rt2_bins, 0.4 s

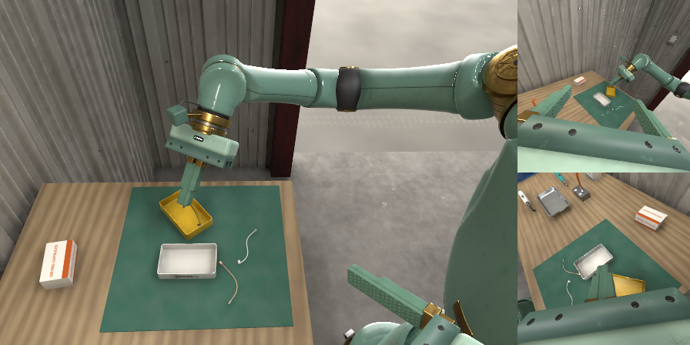R 609 -194 100, 33 63 -71, 89 -46 0, 0. L 450 100 300, 62 -73 -29, -77 -63 -5, 110. Camera 518 226 633, -5 -67 -74, -100 4 3

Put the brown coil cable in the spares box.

0 128 128 135 128 128 126 255 128 128 128 128 128 128 0
